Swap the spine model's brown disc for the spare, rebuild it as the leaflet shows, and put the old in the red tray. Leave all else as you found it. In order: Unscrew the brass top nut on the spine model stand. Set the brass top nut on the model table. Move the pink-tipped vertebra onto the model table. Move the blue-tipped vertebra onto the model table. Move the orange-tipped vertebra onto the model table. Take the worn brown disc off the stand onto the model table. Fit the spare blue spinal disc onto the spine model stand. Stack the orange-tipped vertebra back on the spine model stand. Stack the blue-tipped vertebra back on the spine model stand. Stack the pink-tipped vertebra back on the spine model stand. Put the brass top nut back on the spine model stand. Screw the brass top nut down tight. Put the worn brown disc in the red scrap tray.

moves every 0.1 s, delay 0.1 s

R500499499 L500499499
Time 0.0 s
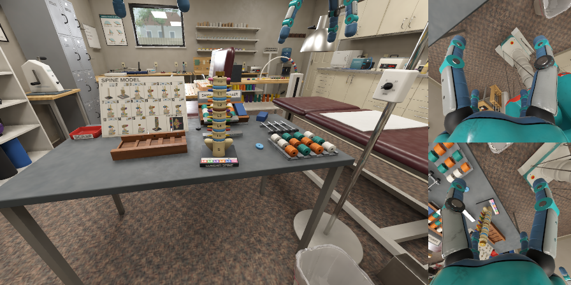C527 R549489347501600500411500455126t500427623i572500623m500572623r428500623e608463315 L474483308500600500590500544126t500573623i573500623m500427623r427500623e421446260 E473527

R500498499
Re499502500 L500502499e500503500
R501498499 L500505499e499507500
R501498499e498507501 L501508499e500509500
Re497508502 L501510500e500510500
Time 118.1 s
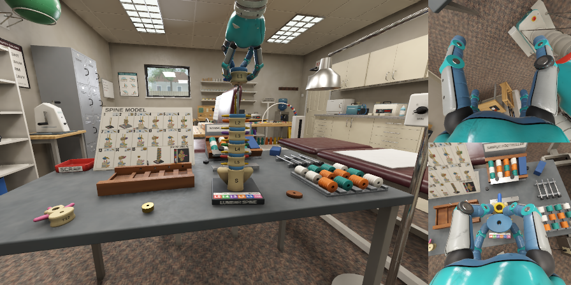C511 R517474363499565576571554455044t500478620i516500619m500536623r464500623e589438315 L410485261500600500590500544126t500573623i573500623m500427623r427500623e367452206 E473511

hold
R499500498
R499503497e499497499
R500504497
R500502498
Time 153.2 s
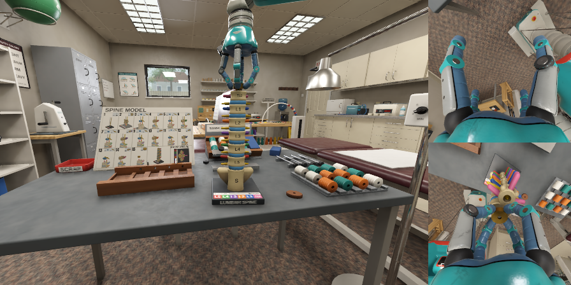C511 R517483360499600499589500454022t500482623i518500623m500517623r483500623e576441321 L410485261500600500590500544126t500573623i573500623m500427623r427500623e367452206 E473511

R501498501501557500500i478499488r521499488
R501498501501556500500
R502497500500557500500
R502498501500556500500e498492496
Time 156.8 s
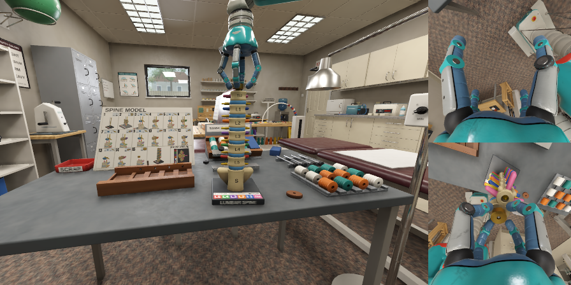C511 R517483360500600500599500487034t500476623i524500623m500524623r476500623e576442321 L410485261500600500590500544126t500573623i573500623m500427623r427500623e367452206 E473511

R500499499500444500500
R500498499500445500500
R501499499500444500500e501504501
R501499499500444500500
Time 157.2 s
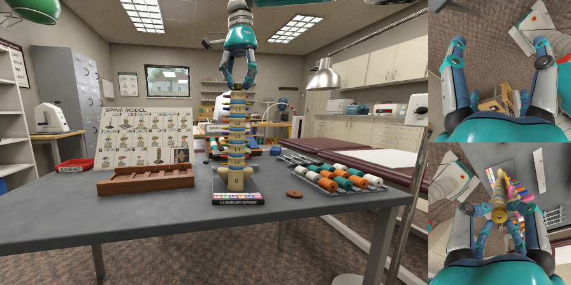C511 R517483360500600499569500572034t500476623i524500623m500524623r476500623e576444322 L410485261500600500590500544126t500573623i573500623m500427623r427500623e367452206 E473511

R500498499500443500500
R500498499500443500500
R500499500500445501500
R500499499500445501500e501503501
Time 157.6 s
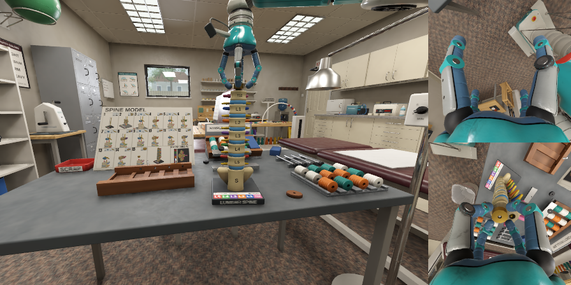C511 R517483360499600499492501600034t500476623i524500623m500524623r476500623e576447323 L410484261500600500590500544126t500573623i573500623m500427623r427500623e367452206 E473511

R501498499501444500500
R501498499501443500500
R500499499500447500500
R500499499500467500500
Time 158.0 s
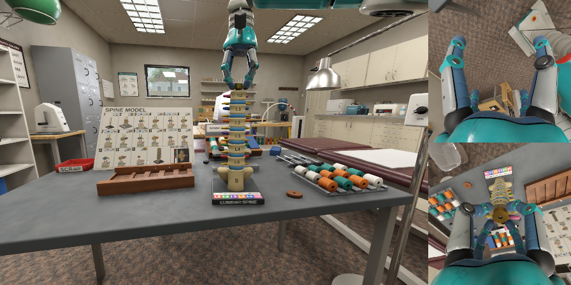C511 R517483360499600500429500570034t500476623i524500623m500524623r476500623e576449324 L410484261500600500590500544126t500573623i573500623m500427623r427500623e367452206 E473511

hold
hold
hold
R500499500500506500500t500503500i495500500m500496500r503500500
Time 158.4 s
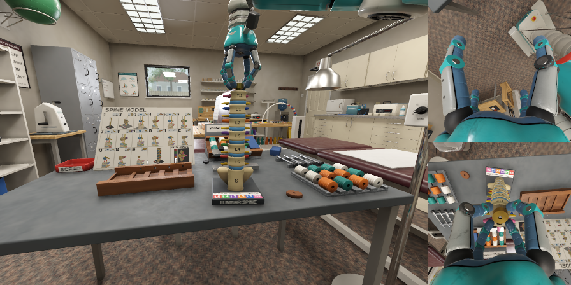C511 R517483360499600500422500563034t500476623i524500623m500524623r476500623e576449324 L410484261500600500590500544126t500573623i573500623m500427623r427500623e367452206 E473511

R500499499500514500500t500504500r504500500
R500498499500531500500t500504500i494500499m500496500
R501498499500547500500t500504500i494500499m500495500r504500500e500494498
R501498499500554500500t500504500i499500499r504500500
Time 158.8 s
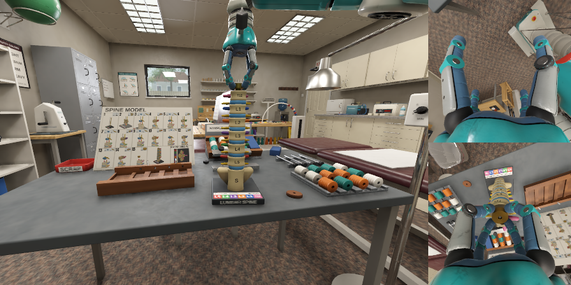C511 R517483360500600500455500590026t500480623i520500623m500520623r480500623e576448324 L410485261500600500590500544126t500573623i573500623m500427623r427500623e367452206 E473511

R501498500500556500500t500501500m500495500r504500500
R501499500500556500500t500502499i495500498m500496498r503500499
R501499499500556500500t500508496i485500494m500487494r511500495e500494498
R500499499500556500500t500513494i481500491m500484491r515500492
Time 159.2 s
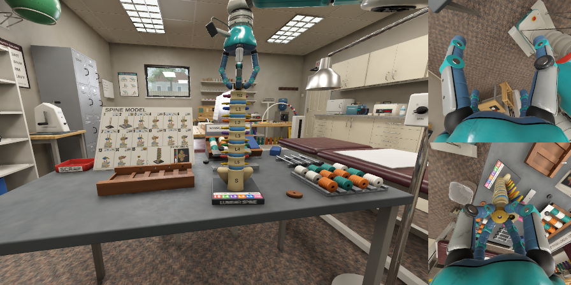C511 R517483360500600500547500588023t500481623i519500623m500518623r482500623e576446323 L410485261500600500590500544126t500573623i573500623m500427623r427500623e367452206 E473511

R501498499500556500500i482500492
R501498500500556500500t500511495m500485493
R501498500500556500500e500493497
R501498500501556500500t500513494i482500491m500484492r516500492
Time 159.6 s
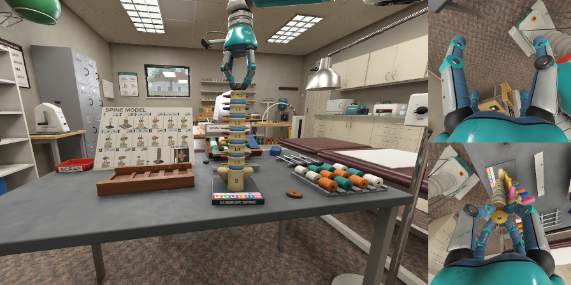C511 R517484360500600499594500535022t500481623i518500623m500517623r483500622e576444322 L410485261500600500590500544126t500573623i573500623m500427623r427500623e367452206 E473511

R501498500501556500500t500514493i480500489m500481490r518500490
R501498500500557501500t500516491i478500487m500479488r520499488
R501498500500556501500t500516492i478499488e500493496
R501498500500556500500i478499488
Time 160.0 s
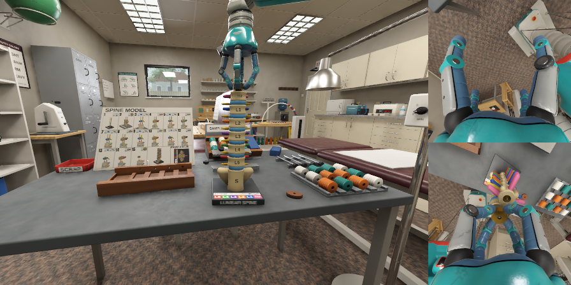C511 R517483360499600499589501454022t500482623i518500622m500517623r483500622e576441321 L410485261500600500590500544126t500573623i573500623m500427623r427500623e367452206 E473511

R501498500500556500500i478499488
R501498500500557500500
R502498500500556500500
R502498500500556500500e498491496
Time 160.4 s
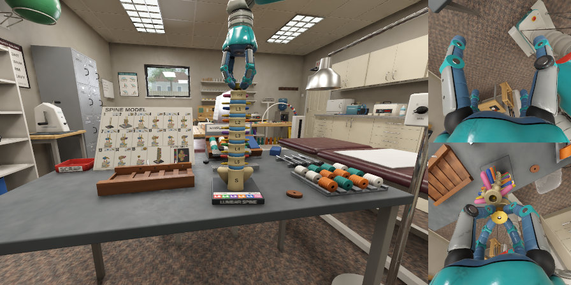C511 R517483360499600499514500401022t500482623i518500622m500517623r483500622e576439319 L410484261500600500590500544126t500573623i573500623m500427623r427500623e367452206 E473511

R502498500500556500500
R502498500500556500500
R502498500500556500500i479499489m501479488r521499489
R502498500500556500500
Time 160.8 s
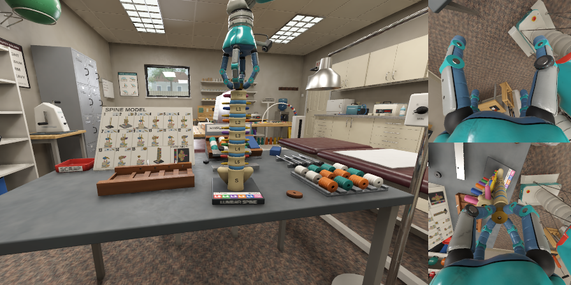C511 R517483360499600500444499417021t500482623i518500622m500517623r483500622e575436318 L410484261500600500590500544126t500573623i573500623m500427623r427500623e367452206 E473511

R502498500500556499500
R502498500500557500500e496491496
R502498500500556500500i478499488m501479488r520499488
R502498500500556500500i478499488m501479488r520499489
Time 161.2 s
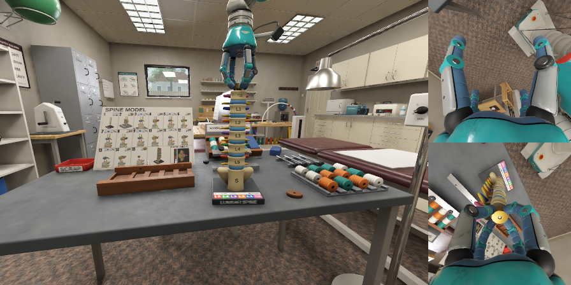C511 R517484360499600500401499486021t500482623i518500623m500517623r483500622e574432316 L410485261500600500590500544126t500573623i573500623m500427623r427500623e367452206 E473511

R502498500500552500500
R502498500500533500500
hold
hold
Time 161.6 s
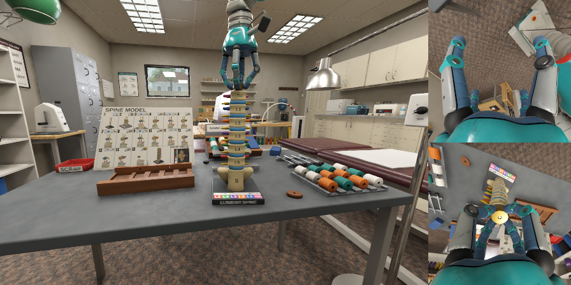C511 R517484360499600499407500535022t500482623i518500623m500517623r483500622e573431315 L410485261500600500590500544126t500573623i573500623m500427623r427500623e367452206 E473511

Rt500515492i478499488m501479488r520499489
Rt500512494i483499491m501484491r515499492
R502498499501494500500t500504499i494500498m500494498r505500498
R502498499501485500500t500499500i501500500m500501500r499500500
R502498499500468500500t500498500i502500500m500502500r498500500
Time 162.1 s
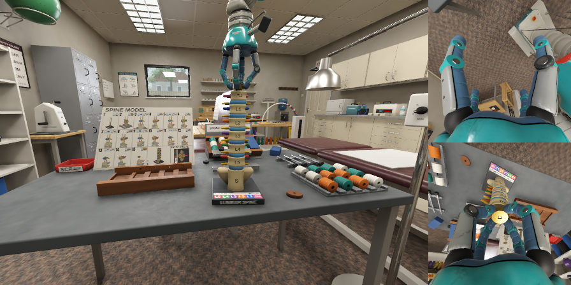C511 R517484360499600500402499521025t500481623i520500623m500520623r482500623e574431315 L410485261500600500590500544126t500573623i573500623m500427623r427500623e367452206 E473511

R501498499500452499500t500497500i503500500m500503500r497500500
R501499499500445499500t500496500i503500500m500503500r497500500e501505503
R500499499500444500500m500502499r497500500
R500498499500444500500m500501499
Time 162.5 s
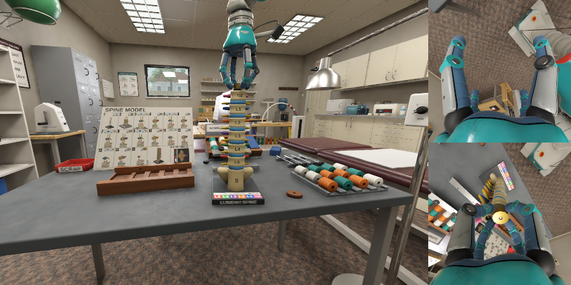C511 R517483360500600500412500453031t500478623i523500623m500522623r479500623e574434317 L410485261500600500590500544126t500573623i573500623m500427623r427500623e367452206 E473511

R501499499500443500500t500499500m500501500r498500500
R500499499500443500500t500499500i501500500
R500499499500444500500r498500500
R500498499500445500500t500499500m500501500e501504502
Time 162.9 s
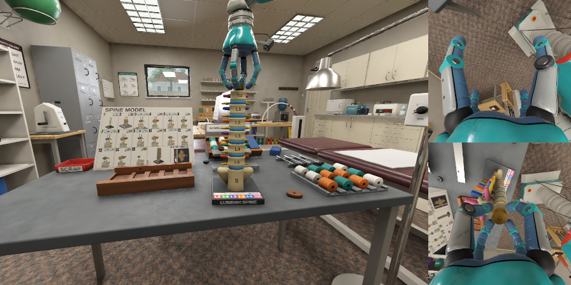C511 R517483360499600499487499401034t500476623i524500623m500523623r477500623e575437319 L410485261500600500590500544126t500573623i573500623m500427623r427500623e367452206 E473511

R501498500500444500500
R501498499500444500500
R500499499500443500500
R500499499501444500500
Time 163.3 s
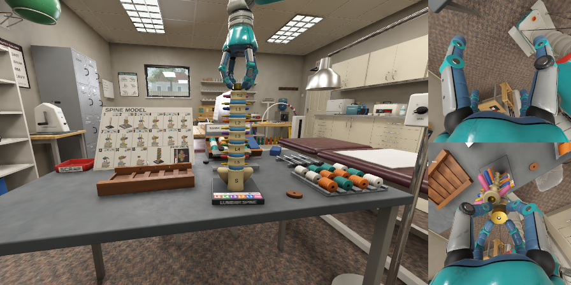C511 R517483360500600499566500425035t500476623i524500623m500524623r476500623e576440320 L410485261500600500590500544126t500573623i573500623m500427623r427500623e367452206 E473511

R500499499500444500500
R501498499500445500500e501504502
R500498499500444500500
R500498499500443500500
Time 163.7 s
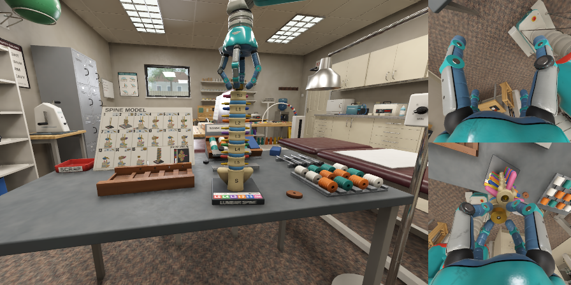C511 R517483360500600500600500498035t500476623i524500623m500524623r476500623e576442321 L410485261500600500590500544126t500573623i573500623m500427623r427500623e367452206 E473511

R501499499500443500500
R501499499500444500500
R501499499500445500500e501503501
R500499499500444500500
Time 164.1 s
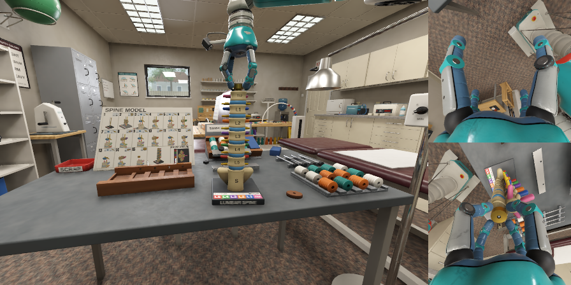C511 R517484360500600500568500573035t500476623i524500623m500524623r476500623e576445322 L410485261500600500590500544126t500573623i573500623m500427623r427500623e367452206 E473511

R500498499500444500500
R500499500500445500500
R500498500500444500500
R500499499500444500500
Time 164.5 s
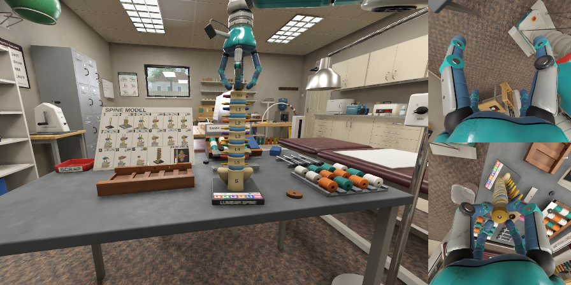C511 R517483360500600500492500600035t500476623i524500623m500524623r476500623e576447323 L410485261500600500590500544126t500573623i573500623m500427623r427500623e367452206 E473511

R500499499500445500500e501502500
R501499499500444500500
R501497499500447500500
R500499499500467500500
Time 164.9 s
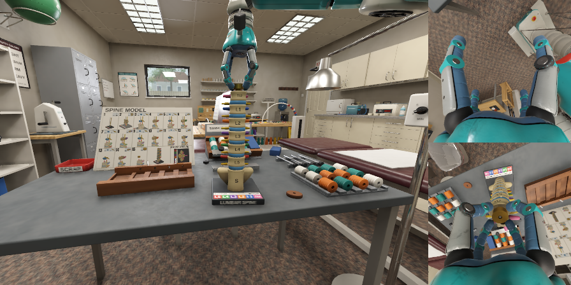C511 R517483360500600500428500570035t500476623i524500623m500524623r476500623e576449324 L410485261500600500590500544126t500573623i573500623m500427623r427500623e367452206 E473511

R500499499500488500500
hold
hold
R500498499500506500500t500504500i495500500m500496500r503500500
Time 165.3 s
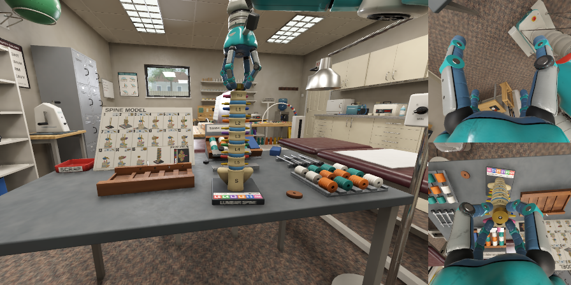C511 R517484360500600500421500562035t500476623i524500623m500524623r476500623e576449324 L410485261500600500590500544126t500573623i573500623m500427623r427500623e367452206 E473511

R500498499500515500500t500505500m500495500r504500500
R500499499500531500500i494500500
R501499499500547500500t500505500i494500499m500495500r504500500
R501498500500554500500t500505500i499500499m500495500r504500500
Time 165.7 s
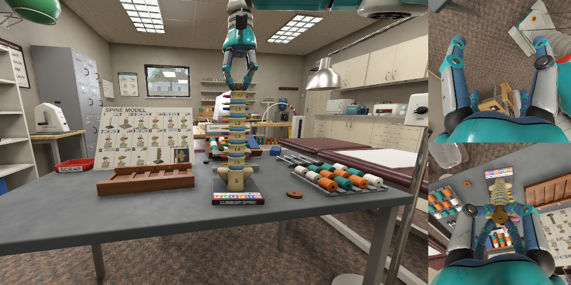C511 R517484360500600499465501594025t500481623i520500624m500520624r480500623e576449324 L410485261500600500590500544126t500573623i573500623m500427623r427500623e367452206 E473511

R501498500500556500500t500499500m500500499r504500500e501493497
R501499500500557500500m500500499r504500500
R501499499500556500500t500505498i494500498m500494498r503500499
R500499499500556500500t500513495i485500494m500485494r511500495
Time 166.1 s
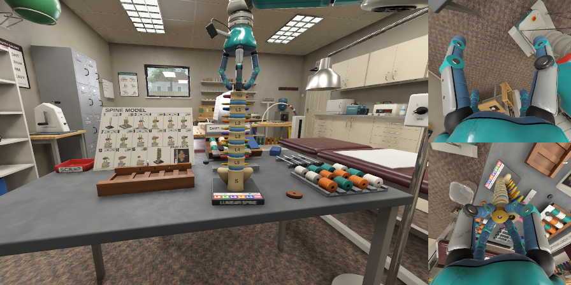C511 R517484360500600499547501588024t500481623i520500623m500518623r482500623e576446323 L410485261500600500590500544126t500573623i573500623m500427623r427500623e367452206 E473511

R500498499501556500500t500518492i478500489m500478489r519500489
R501498500501556500500t500518491i477500488m500477487r521500488e500491496
R501498500500556500500r521500488
R501498500500556500500
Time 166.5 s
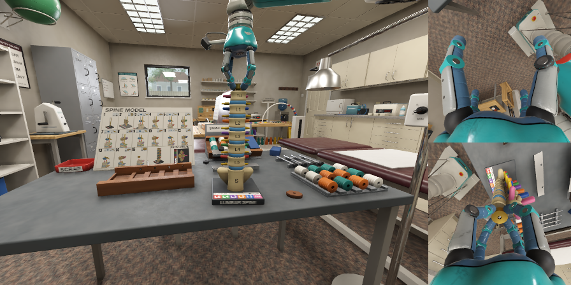C511 R517484360500600500594500535021t500482623i518500623m500517623r483500623e576443322 L410485261500600500590500544126t500573623i573500623m500427623r427500623e367452206 E473511

R501498500500557500500i479500488
R501498500500556500500
R501498500501556500500
R501498500501557500500
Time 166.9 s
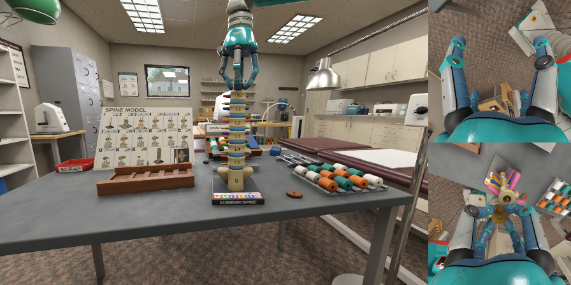C511 R517484360500600500588500453021t500482623i518500623m500517623r483500623e576442321 L410485261500600500590500544126t500573623i573500623m500427623r427500623e367452206 E473511

R502498500500556500500e500492496
R502498500500556500500
R502498500500556500500
R502498500500556500500
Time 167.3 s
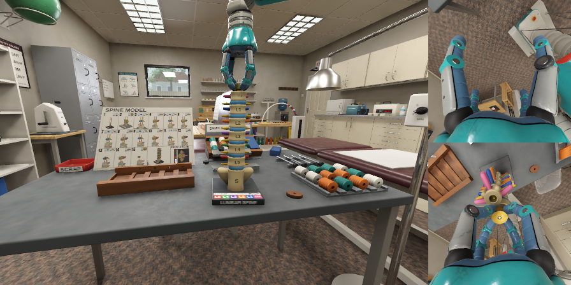C511 R517484360499600499514499401021t500482623i518500623m500517623r483500623e576439320 L410485261500600500590500544126t500573623i573500623m500427623r427500623e367452206 E473511

R502498500500556500500
R502498500500556500500e498491495
R502498500500556500500
R502497500500557500500
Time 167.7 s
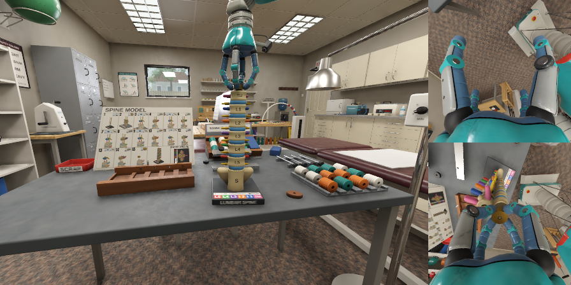C511 R517484360499600500444499417021t500483623i518500623m500517623r483500623e575436318 L410485261500600500590500544126t500573623i573500623m500427623r427500623e367452206 E473511

R502498500500556500500
R502498500500556500500
R502498500500556500500
R502497500500557499500e496490494
